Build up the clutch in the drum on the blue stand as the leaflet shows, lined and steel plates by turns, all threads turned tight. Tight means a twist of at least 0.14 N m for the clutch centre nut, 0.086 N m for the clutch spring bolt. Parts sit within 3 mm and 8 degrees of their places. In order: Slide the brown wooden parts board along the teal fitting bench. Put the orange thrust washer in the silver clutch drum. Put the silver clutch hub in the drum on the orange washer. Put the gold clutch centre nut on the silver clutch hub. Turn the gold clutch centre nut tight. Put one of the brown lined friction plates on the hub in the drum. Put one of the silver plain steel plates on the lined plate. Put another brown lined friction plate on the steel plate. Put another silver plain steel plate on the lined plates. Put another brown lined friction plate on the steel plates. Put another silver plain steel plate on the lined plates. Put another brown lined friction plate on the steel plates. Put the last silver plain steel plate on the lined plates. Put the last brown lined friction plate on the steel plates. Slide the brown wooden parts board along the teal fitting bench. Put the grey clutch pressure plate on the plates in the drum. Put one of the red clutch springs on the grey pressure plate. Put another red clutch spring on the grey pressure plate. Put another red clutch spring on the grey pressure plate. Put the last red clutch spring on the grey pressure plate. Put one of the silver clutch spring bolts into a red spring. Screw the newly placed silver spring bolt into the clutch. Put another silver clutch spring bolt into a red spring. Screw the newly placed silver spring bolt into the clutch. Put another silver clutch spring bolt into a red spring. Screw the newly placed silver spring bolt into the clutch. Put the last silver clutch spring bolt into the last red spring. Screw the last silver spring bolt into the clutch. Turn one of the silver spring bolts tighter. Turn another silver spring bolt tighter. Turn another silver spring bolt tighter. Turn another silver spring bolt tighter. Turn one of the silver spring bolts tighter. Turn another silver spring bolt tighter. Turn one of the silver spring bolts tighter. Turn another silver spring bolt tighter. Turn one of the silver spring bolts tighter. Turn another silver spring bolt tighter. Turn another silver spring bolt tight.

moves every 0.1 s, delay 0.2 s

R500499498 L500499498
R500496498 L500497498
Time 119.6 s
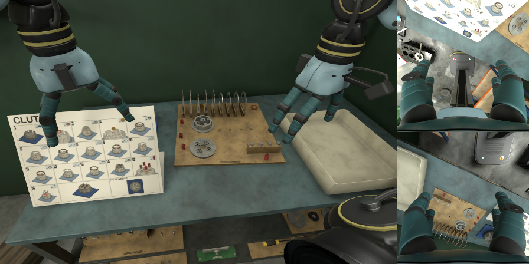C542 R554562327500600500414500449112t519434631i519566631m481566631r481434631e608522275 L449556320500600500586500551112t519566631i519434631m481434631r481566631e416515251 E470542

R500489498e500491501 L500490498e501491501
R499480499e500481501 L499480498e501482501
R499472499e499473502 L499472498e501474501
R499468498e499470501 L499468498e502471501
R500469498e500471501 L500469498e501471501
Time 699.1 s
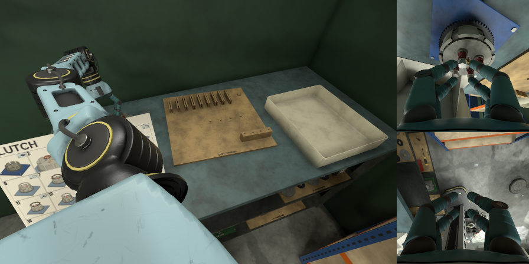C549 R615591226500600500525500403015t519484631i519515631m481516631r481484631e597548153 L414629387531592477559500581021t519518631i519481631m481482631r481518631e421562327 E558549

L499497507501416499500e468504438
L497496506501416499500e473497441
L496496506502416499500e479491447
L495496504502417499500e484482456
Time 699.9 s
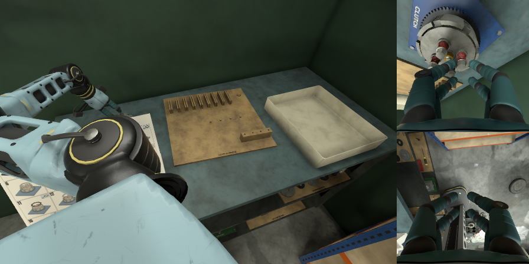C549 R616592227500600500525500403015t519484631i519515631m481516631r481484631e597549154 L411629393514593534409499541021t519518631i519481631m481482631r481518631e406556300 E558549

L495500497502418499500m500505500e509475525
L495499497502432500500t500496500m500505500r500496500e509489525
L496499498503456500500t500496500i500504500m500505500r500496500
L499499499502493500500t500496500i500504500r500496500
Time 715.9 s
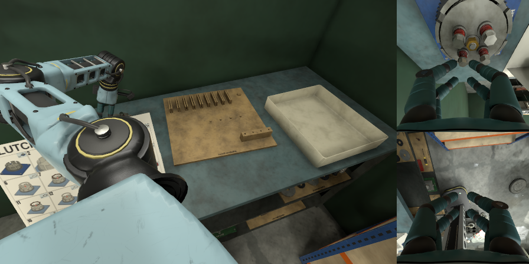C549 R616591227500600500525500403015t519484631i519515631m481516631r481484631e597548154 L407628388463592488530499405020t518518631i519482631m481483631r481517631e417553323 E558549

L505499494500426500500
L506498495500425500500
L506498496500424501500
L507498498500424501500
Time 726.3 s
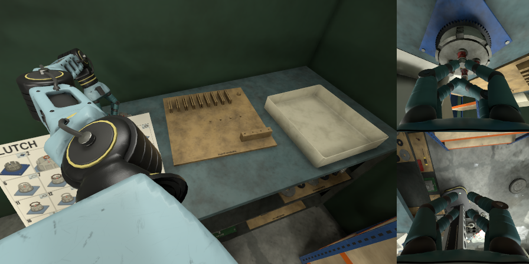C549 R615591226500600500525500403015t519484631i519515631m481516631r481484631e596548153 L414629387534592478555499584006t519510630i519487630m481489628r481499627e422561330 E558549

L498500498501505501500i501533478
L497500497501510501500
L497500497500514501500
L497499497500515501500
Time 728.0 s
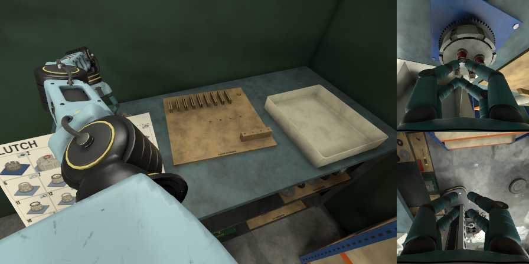C549 R615591226500600500525500403015t519484631i519515631m481516631r481484631e596548153 L413629386524592468582499558006t519510630i519487630m481489628r481499627e428560335 E558549

Li501533478
Li501533478
L498500499500500501500i502533478
Li502533478
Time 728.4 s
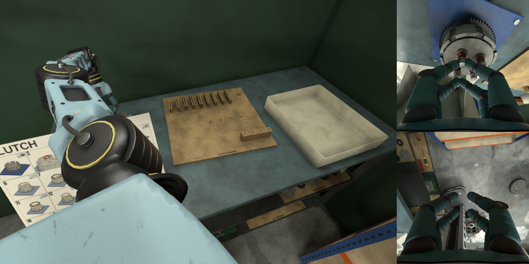C549 R615591226500600500525500403015t519484631i519515631m481516631r481484631e596548153 L413629386523592468583499556006t519510630i519487630m481489628r481499627e427560335 E558549

Li502533478
Li502533478
Li502533478
Lt499479489i502533478
L497500499500504501500i502533478
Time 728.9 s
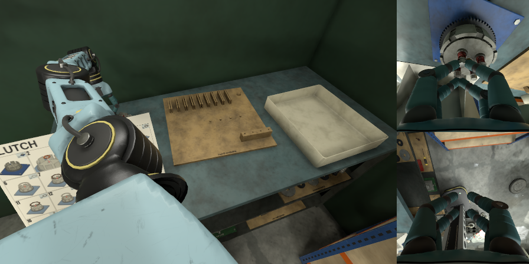C549 R615591226500600500525500403015t519484631i519515631m481516631r481484631e596548153 L413629386523592467583499556006t519510630i519487630m481489628r481499627e428560335 E558549

L497500498500509501500i502533478
L497500498500513501500i502533478
L497500498501514500500i502533478
L497500498501511500500i502533478
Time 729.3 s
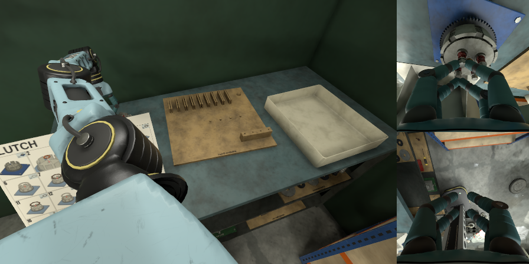C549 R615591226500600500525500403015t519484631i519515631m481516631r481484631e596548153 L412629386520592466587499550006t519510630i519487630m481489628r481499627e428560336 E558549

Li502533478
L498500499500503501500i502533478
Li502533478
Li502533478
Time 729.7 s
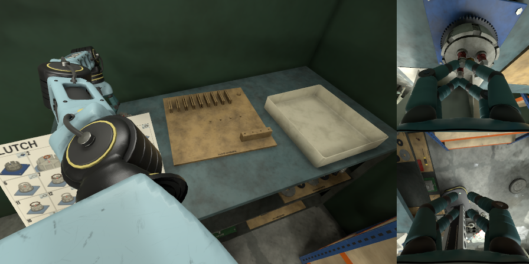C549 R615591226500600500525500403015t519484631i519515631m481516631r481484631e596548153 L412629386517592465591499541006t519510630i519488630m481489628r481499627e428560336 E558549

Li502533478
Lt499484492i502526485m500520489r500482487
L498499499t500494498i501510496m500507497r500493496
Lt500501500i500499500m500499500r500501500
L498499499t500503500i500497500m500497500r500503500
Lt500504500i500495500m500496500r500505500
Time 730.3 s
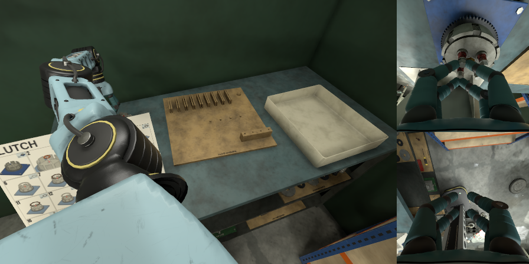C549 R615591226500600500525500403015t519484631i519515631m481516631r481484631e596548153 L412629386517592464591499541009t519512631i519487630m481488628r481500627e429560336 E558549

Lm500500499
L500497498i500499500m500502500
L500488498500498501500m500503500r500501500
L501479498501494503500t500501500m500501501r500505501
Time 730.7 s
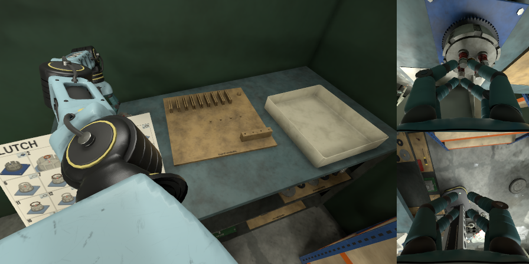C549 R615591226500600500525500403015t519484631i519515631m481516631r481484631e597548153 L412628386516592464591500541017t519516631i519483630m481486628r481504627e429559336 E558549

L502478498502485507500t500502500i500499500m500498501r500510502
L502482498503475512500i500499501m500496502r500512503e476492478
L503489498503467514500t499502500i500498501m500495502r500510503e478495477
L504494499504462515500e480496478
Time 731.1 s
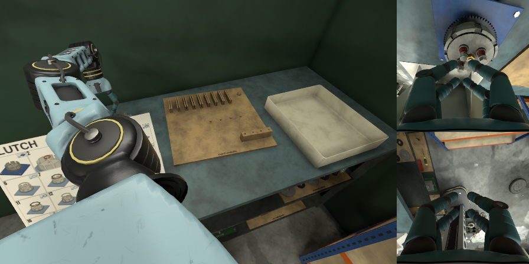C549 R615591226500600500525500403015t519484631i519515631m481516631r481484631e597548153 L412623386515593467585505552018t519517631i519483630m481486629r481511629e423556331 E558549

L504498499504460515500r500504501e483496479
L504499499505460514500e484496479
L505499498506460513500e484496478
L505499498506460512500e486497478
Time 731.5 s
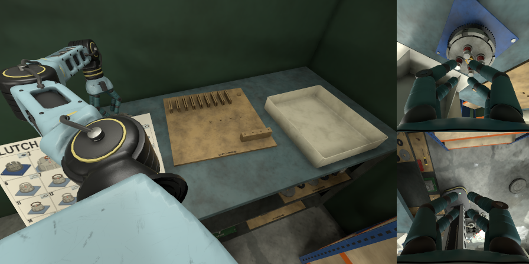C549 R616592227500600500525500403015t519484631i519515631m481516631r481484631e597548153 L413623386510597476556514582020t518518631i519482631m481482631r481518631e418556325 E558549

L505499497506459511500
L504498498507459510500
L504499498507458509500
L504499498508458508500e491496483
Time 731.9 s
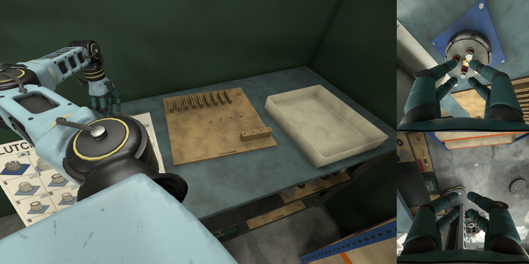C549 R616591227500600500525500403015t519484631i519515631m481516631r481484631e597548153 L415622386506599486515513598020t518518631i519482631m481482631r481518631e414554318 E558549

L504500498508458507500e492498484
L505500498509459506500e492498484
L505500498509459505500e493498484
L504500498510459504500e493498483
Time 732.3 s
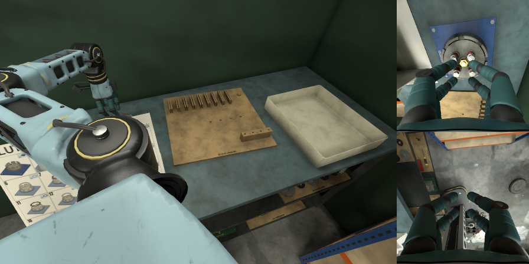C549 R616591227500600500525500403015t519484631i519515631m481516631r481484631e597548153 L416623386501600497470503595020t518518631i519482631m481482631r481518631e411553313 E558549

L504499498510458502500e494498486
L504500498511458501500e494498485
L504500498511459500500e494498486
L505500498512459500500e494499486
